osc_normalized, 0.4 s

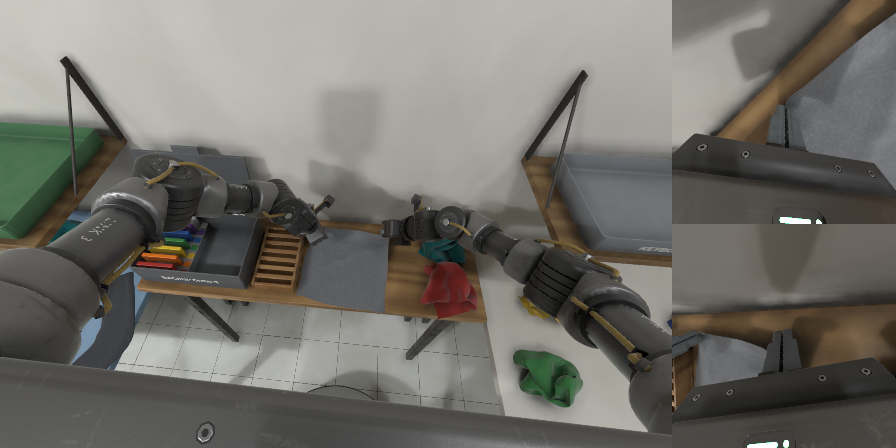R 645 -97 20, 42 40 -81, 23 -91 -33, 2. L 634 112 21, 45 -16 -88, -77 -56 -29, 2. Base. Head 6 54. Camera 122 7 778, 58 6 -81, 10 -99 0

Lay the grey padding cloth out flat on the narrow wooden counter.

[0.058, -0.050, -0.004, -0.051, -0.049, -0.024, 1.00, 0.034, -0.035, 0.004, 0.004, -0.029, 0.018, 1.00, 0.000, 0.000, 0.000, 0.000, 0.000]
